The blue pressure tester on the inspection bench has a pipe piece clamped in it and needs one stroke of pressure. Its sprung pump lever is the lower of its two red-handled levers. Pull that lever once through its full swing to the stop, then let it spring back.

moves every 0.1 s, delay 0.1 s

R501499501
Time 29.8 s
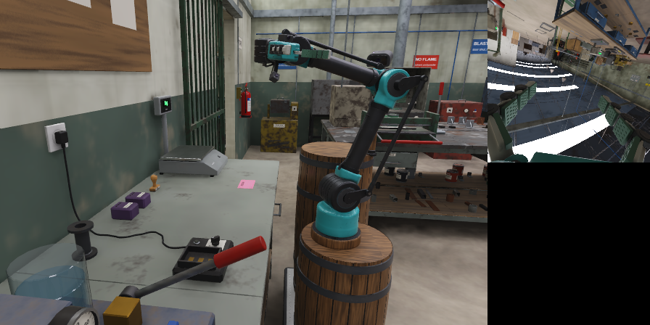C516 R543487470541507409591506542116

R499503496501499502500
R495510488503498506500
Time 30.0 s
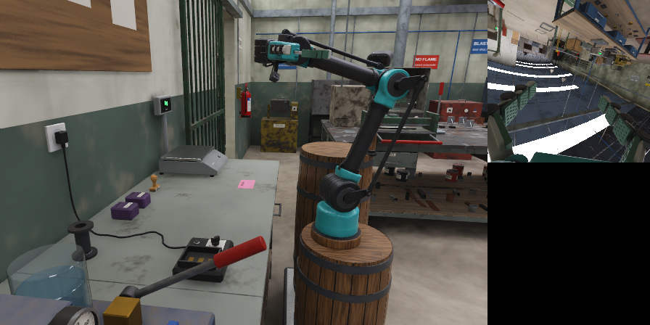C516 R543488469542508409590507542116

R491518479506497509500
R488524472508496512500
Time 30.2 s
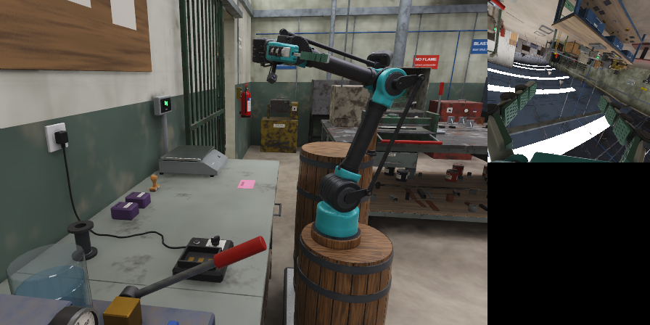C516 R541492465543515411589511545116

R486527469509496514500
R486528468509496515500
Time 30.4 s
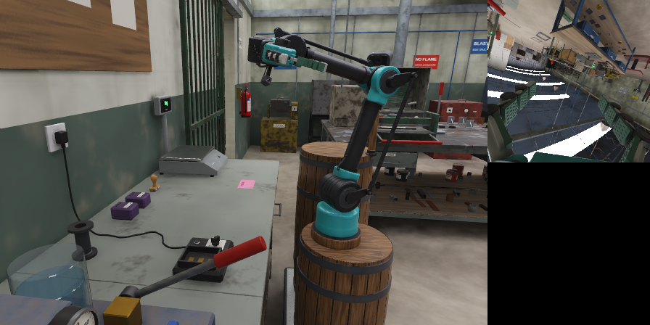C516 R538498457544525414586517549116

R486529468509495515500
R485529468509495515500
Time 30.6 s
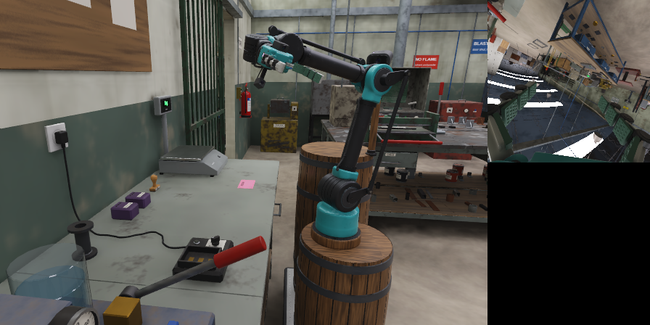C516 R535504450544535418581523554116

R485528468509496515500
R486527468509496515500
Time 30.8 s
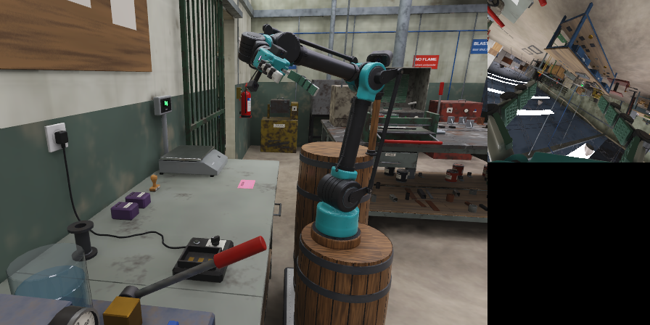C516 R531511443543545422576529558116

R486528468509496515500
R485528468509496515500
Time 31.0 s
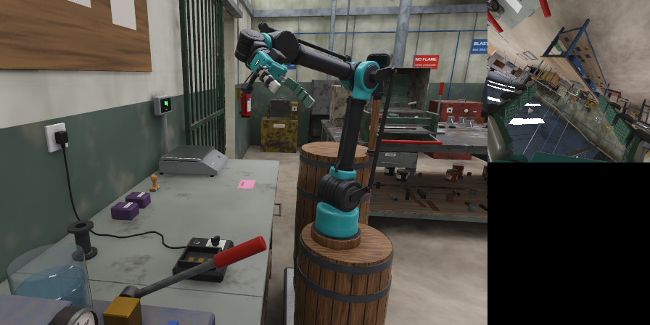C516 R527519434539557428569534564116

R486528468509495515500
R486527468509495515500
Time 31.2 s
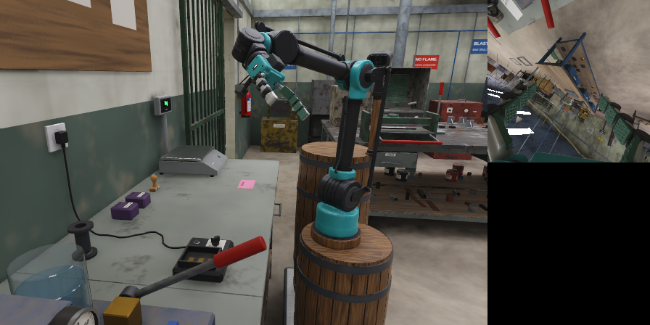C516 R525524428536564432564536568116

R486527468509496516500
R485527468509496516500
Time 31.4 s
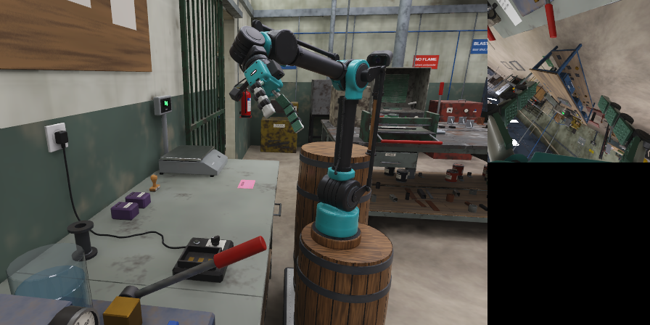C516 R521530421531572438557538573116

R486527468509496515500
R486527468509496515500
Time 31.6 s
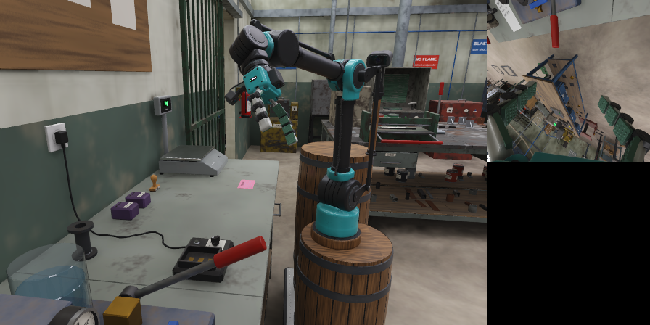C516 R517538412522581446548539578116

R486527469509496515500
R485527469508495515500
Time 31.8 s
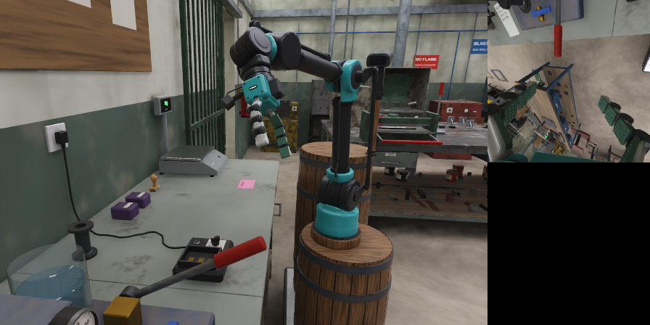C516 R515543407517585451543539582116

R485527468508495515500
R486526468509496515500
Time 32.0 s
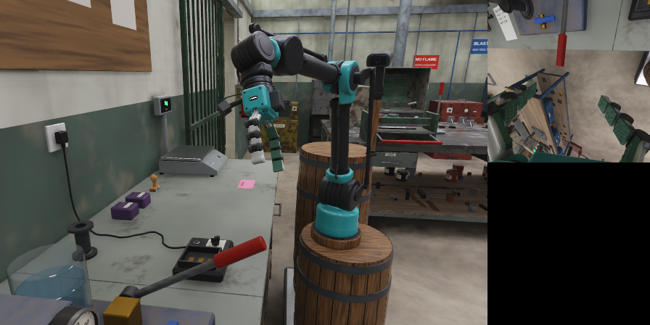C516 R511549399509590457535538586116

R488522473508497513500
R491516481505497509500
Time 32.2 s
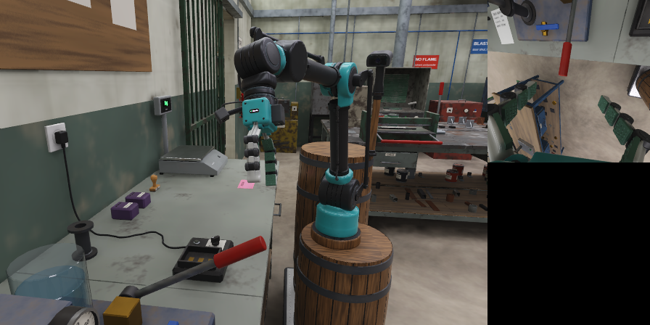C516 R508555393501593463529535589116

R496508490503498505500
R499502497
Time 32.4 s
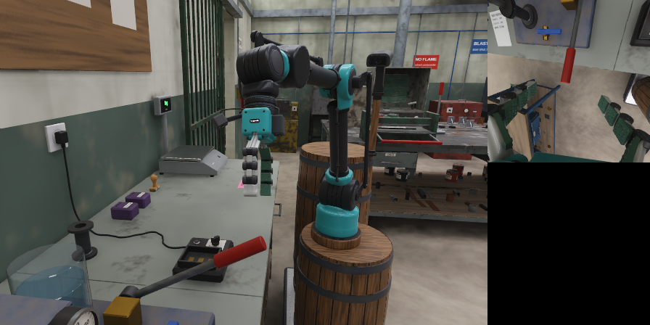C516 R507557390498594465526534590116

R501499500500500501500
hold
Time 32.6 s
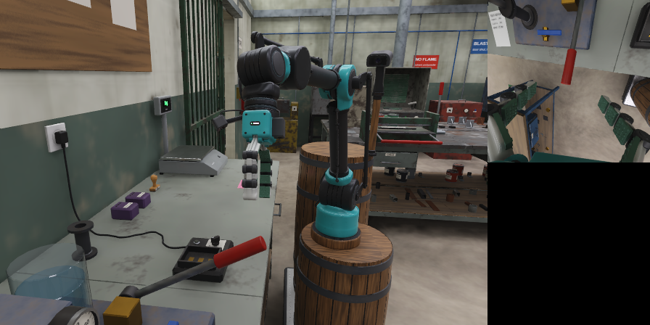C516 R507558390497594466526534590116

hold
hold
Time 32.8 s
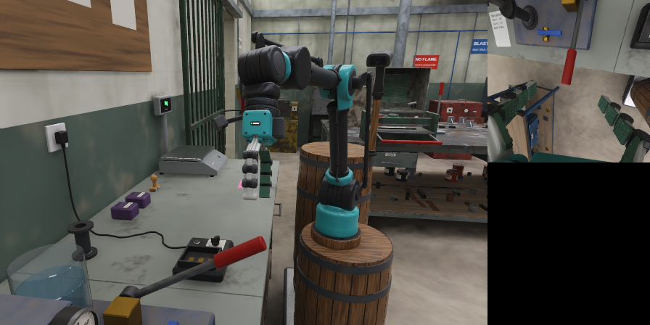C516 R507558390497594465526534590116

R502497501
R502496502
hold
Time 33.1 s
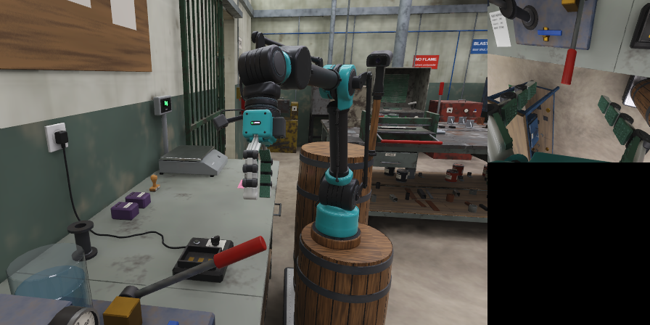C516 R507557390497594465526534590116

hold
hold
R498510496500500500460
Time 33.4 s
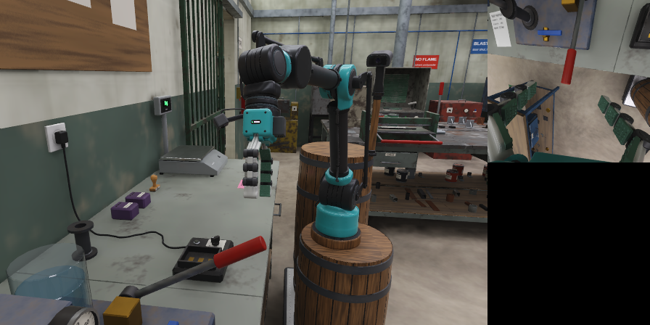C516 R507557390497594465526534590116

R495523490499500500460
R494533486499500500460
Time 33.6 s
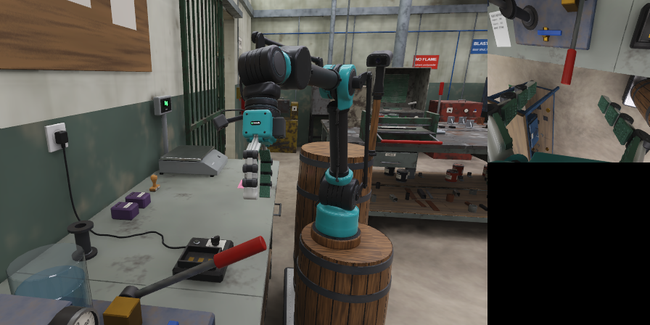C516 R506561389497594465526534590116

R494536486
R496534486501500501460
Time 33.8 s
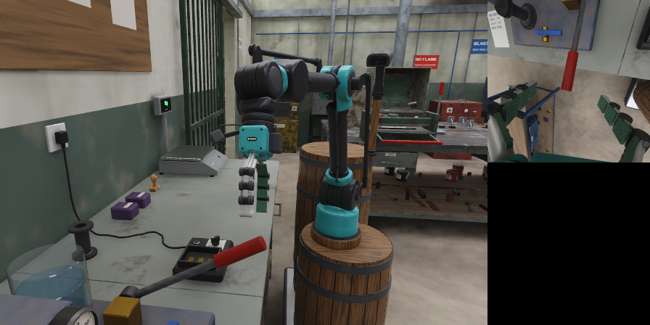C516 R504569385497593464526535590107

R498528489501500501460
R500519493500500500460
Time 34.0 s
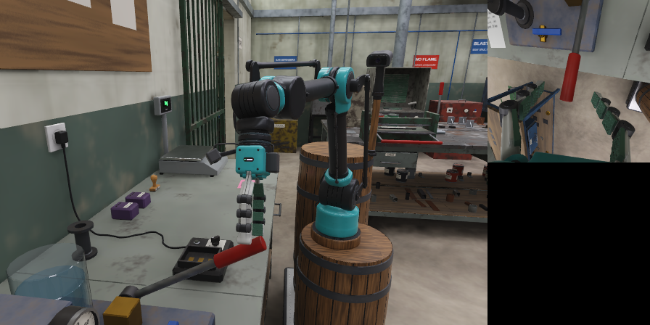C516 R503576382496594465525535590080

R500509497500500500460
R500502499500500500460
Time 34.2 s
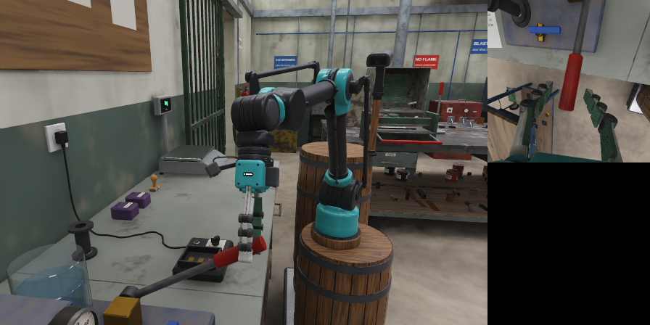C516 R503580381497594465525535590050

R501499500500500500473
hold
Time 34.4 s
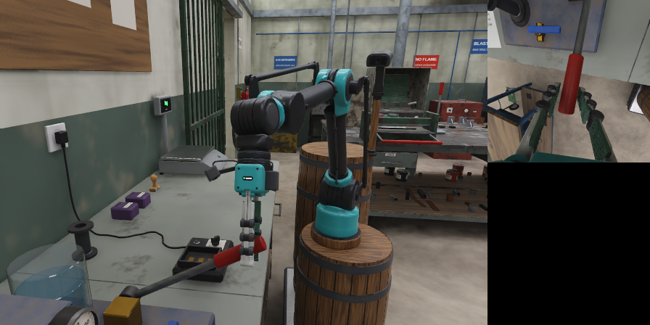C516 R503581381497594465525535590026

R501498501500500500490
R501498501500500500490
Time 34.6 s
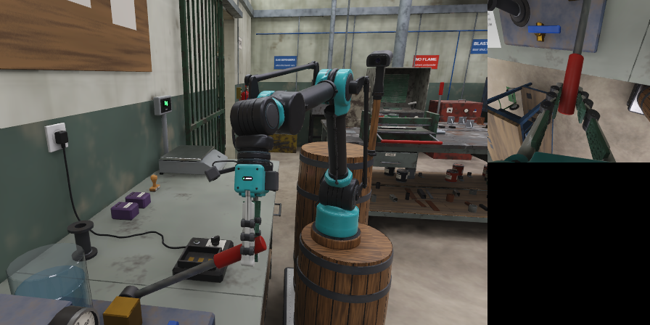C516 R503581381497594465525535590026

R501498501500500500490
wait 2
R505505500500500503500
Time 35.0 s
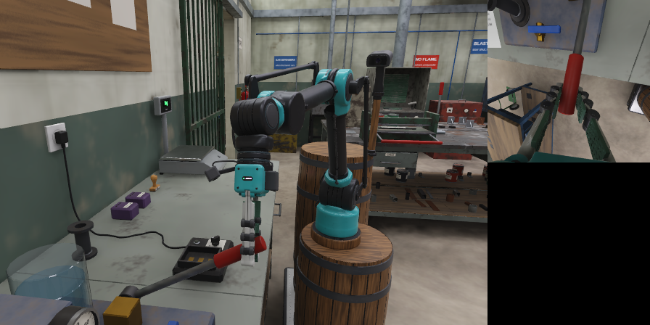C516 R503581381497594465525535590026

R508514500501500507500
R511523499502500511500
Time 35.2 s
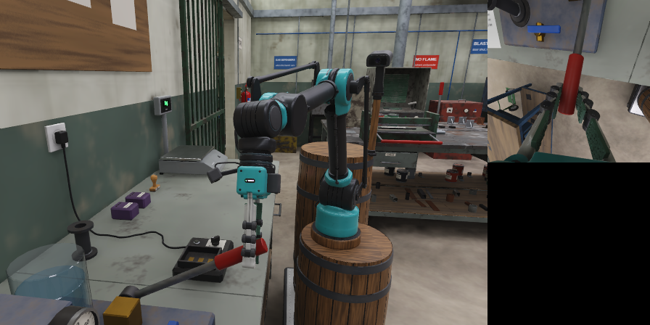C516 R504584380492593465524536590026

R512530499502500514500
R512535499502500515500
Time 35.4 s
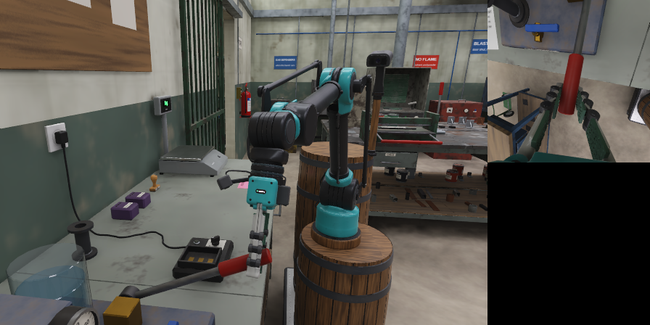C516 R507590380482592467520537591026

R510538500503500516500
R507539500503500516500
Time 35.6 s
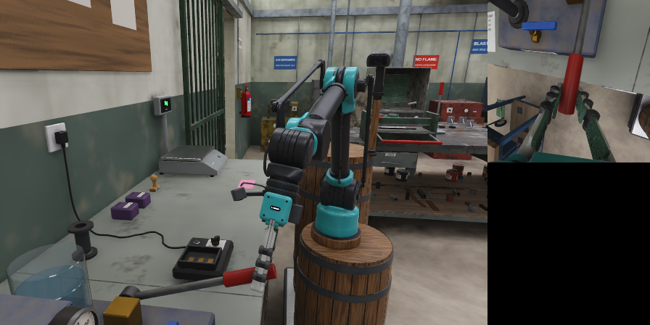C516 R509600380467589468515538591026

R505538500503499514500
R503534501503499512500
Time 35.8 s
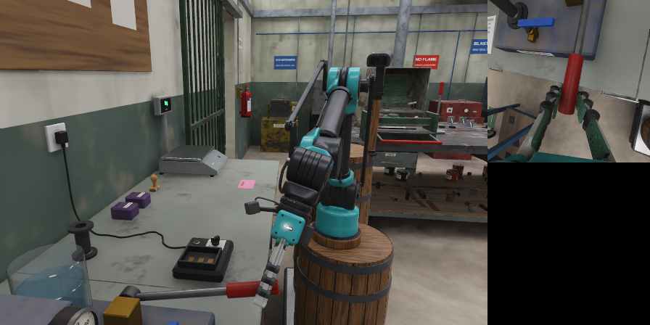C516 R510605380459586469512538592026

R501529501503499509500
R500522501503499506500
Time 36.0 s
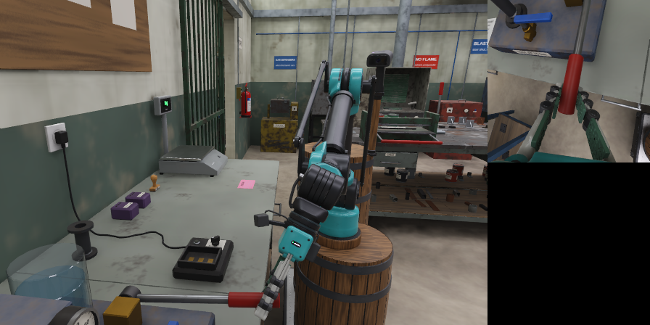C516 R510611380453583470508538592026

R500516501502499504500
R500510501
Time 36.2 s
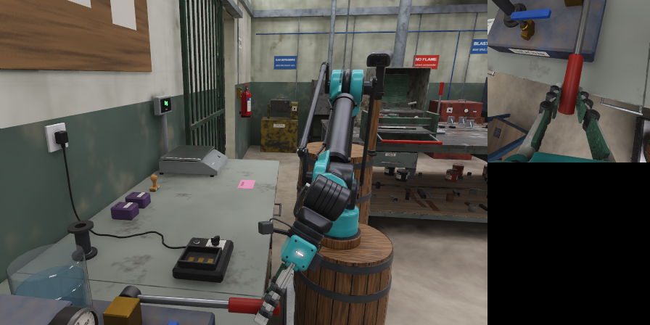C516 R510613380449581471507538592026

hold
R500507502501500499500
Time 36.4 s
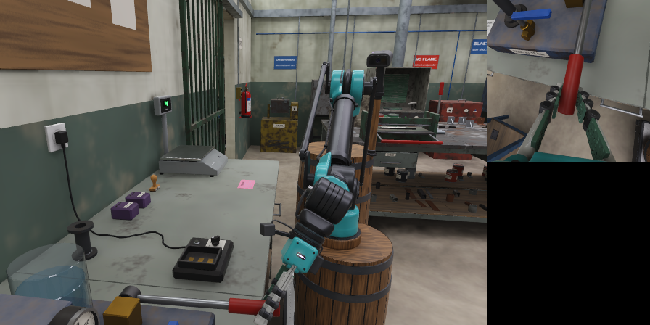C516 R510613379449581471506537593026

hold
R501507502
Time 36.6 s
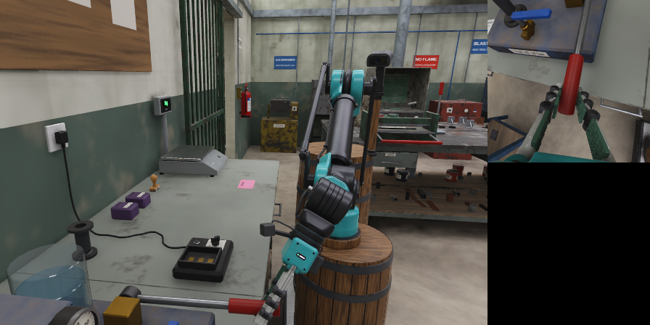C516 R510613379449581471506537593026

R501505502
R501497502500500495500
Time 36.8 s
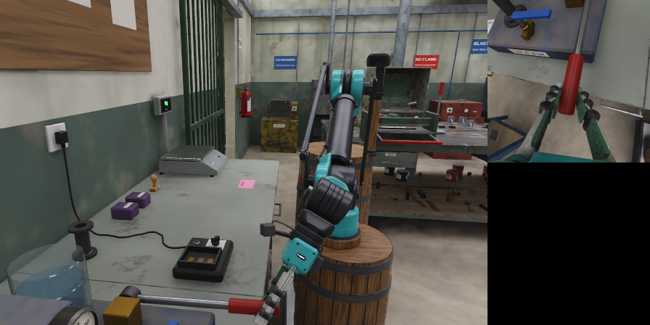C516 R510613379449581471506537593026

R501486501499500490500
R500475502498500486500
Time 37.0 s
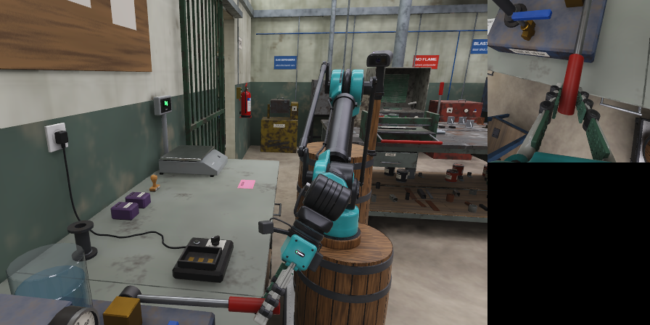C516 R510610379454584471509537592026

R499467502498500483500
R496463502498500482500
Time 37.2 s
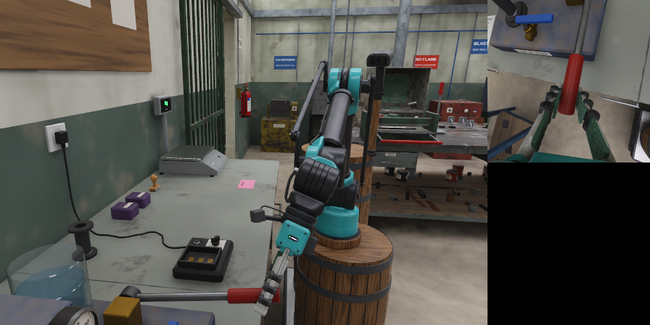C516 R509602380465589469513537592026

R494463503498500483500
R492465503498501484500
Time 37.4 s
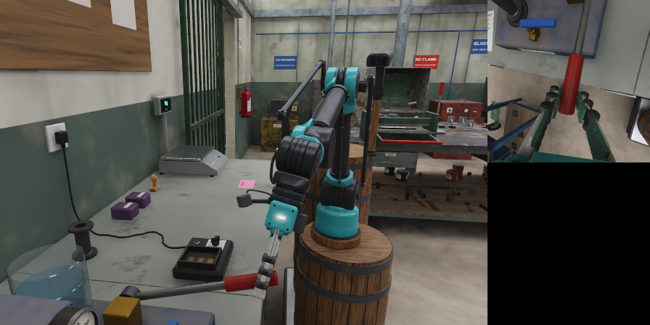C516 R507591380480592467519536591026

R491468503498501486513
R493475503498501489500
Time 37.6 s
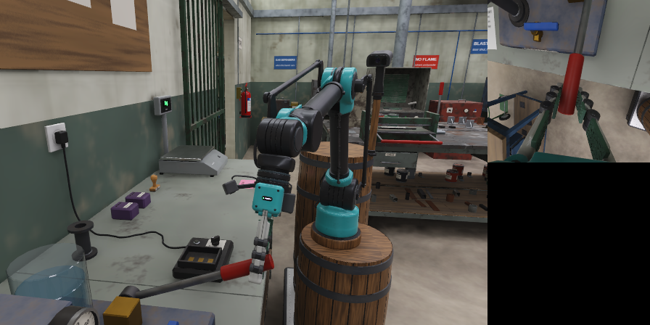C516 R505586380488593466522536591026

R495483502499501492523
R498490502500501496500
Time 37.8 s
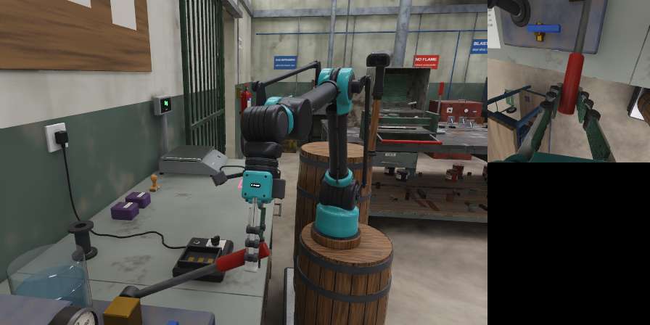C516 R504582380494594465524535590035

hold
hold
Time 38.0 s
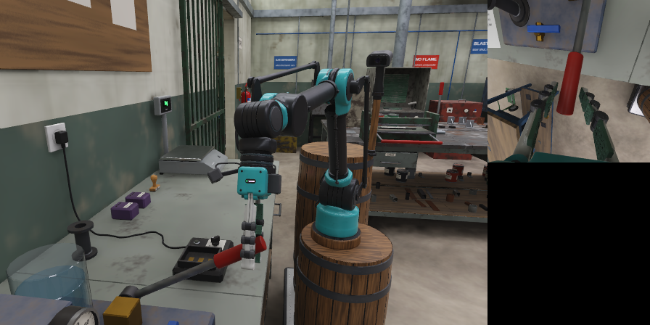C516 R504582381495594465525535590049

R501497501500500500540
R501489504500500500540
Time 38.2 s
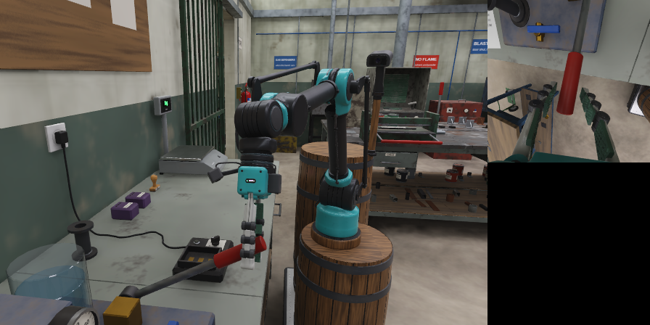C516 R504581381495594465525535590060

R502479507500500500540
R503468510500500500540
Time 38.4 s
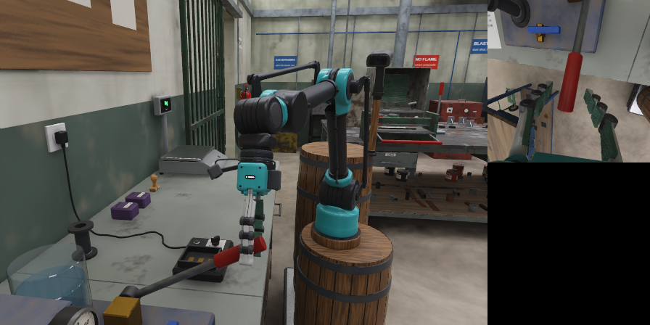C516 R504577382495594465525535590079

R503460512499500499537
R503457511
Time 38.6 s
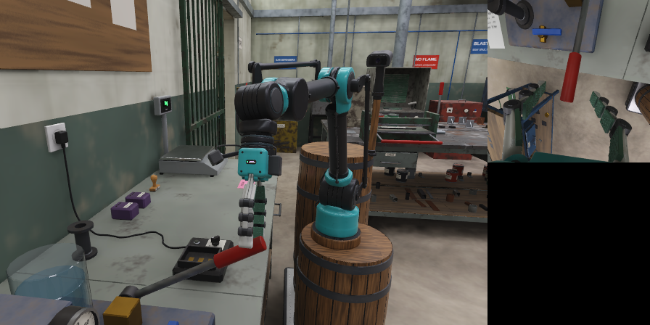C516 R504567385496594465525535590091

R502458508
R502466505
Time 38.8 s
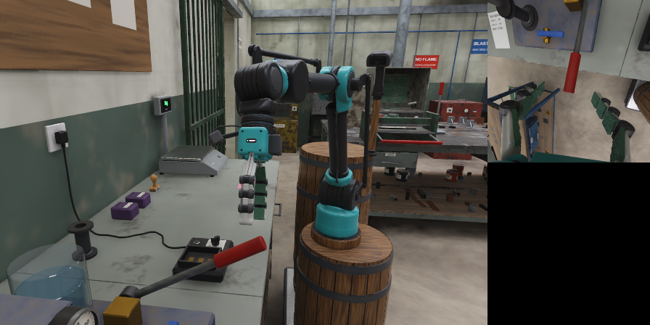C516 R504560386496594465525535590105

R502476503500500499500
R501487502
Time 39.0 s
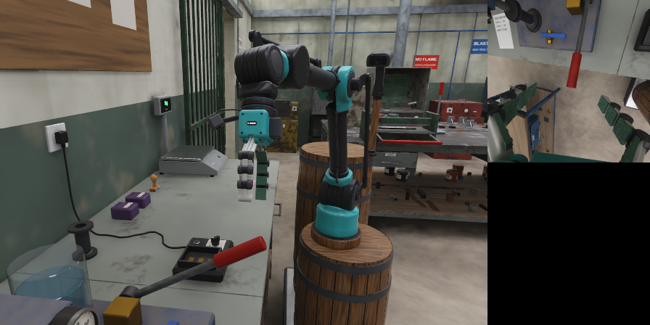C516 R505555387497594465526535590116

hold
hold
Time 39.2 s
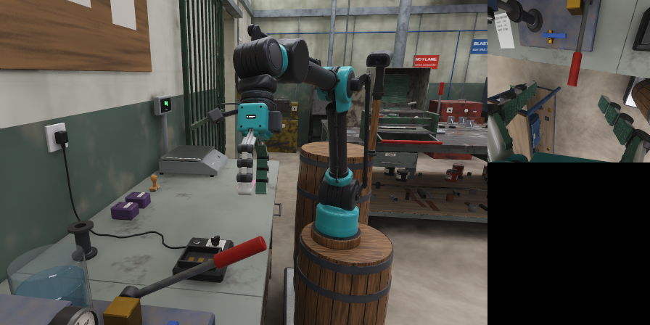C516 R504554387497594465526535590116

hold
hold
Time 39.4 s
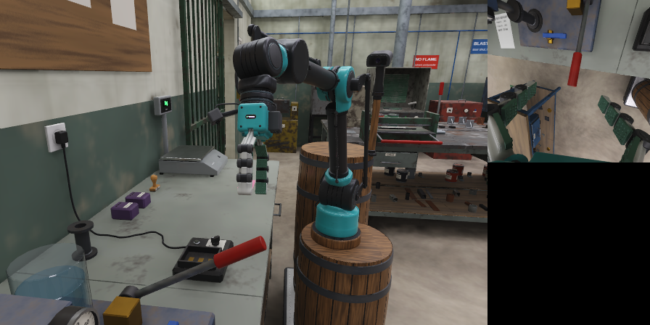C516 R504554387497594465526535590116

hold
hold
